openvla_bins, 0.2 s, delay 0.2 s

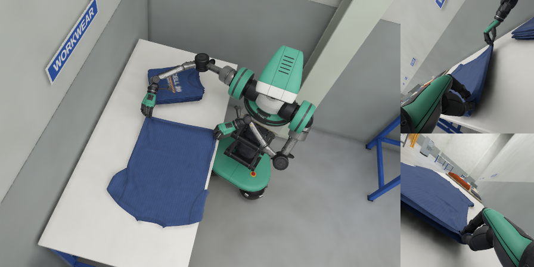R -312 -111 2073, -19 81 55, -12 54 -84, 0, tips 15 40 124, 21 49 125, 6 50 127, -13 47 122, -28 49 109. L 94 6 2064, -50 55 67, 81 1 59, 0, tips 15 -37 126, 21 -52 126, 9 -52 127, -12 -47 122, -28 -49 109. Base. Camera 2623, 12 -52 -85

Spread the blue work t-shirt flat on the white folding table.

129 126 139 131 127 127 0 128 128 128 128 128 128 128 128 128 128 128 128 128 128 128 129 126 140 129 130 127 0 128 128 128 128 128 128 128 128 128 128 128 128 128 128 128 128 128 128
